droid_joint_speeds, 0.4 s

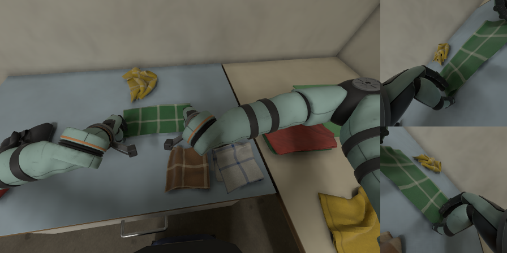R joints 94 45 -84 122 63 -105 134, 523 -36 146, 20 1 -98, 98 6 20, 23, tips 13 21 104, 18 57 105, 3 57 105. L joints 58 60 -50 136 59 -112 116, 506 169 146, 19 1 -98, -98 -6 -19, 24, tips 13 -21 104, 18 -57 105, 3 -57 105. Torso joints 127. Base. Head -5 38. Camera 228 -7 565, 57 -7 -82, -8 -100 3

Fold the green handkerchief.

[0.05, 0.01, 0.06, -0.06, 0.38, 0.09, -0.16, 0.63, 0.000, -0.006, 0.000, 0.000, 0.005, 0.000, 0.000, 0.007, 0.000, 0.08, 0.02, 0.05, -0.05, 0.47, -0.08, 0.01, 0.63, 0.000, 0.007, 0.000, 0.000, -0.004, 0.001, 0.000, -0.004, 0.000, 0.000, 0.000, 0.000, 0.000, 0.00, 0.00]
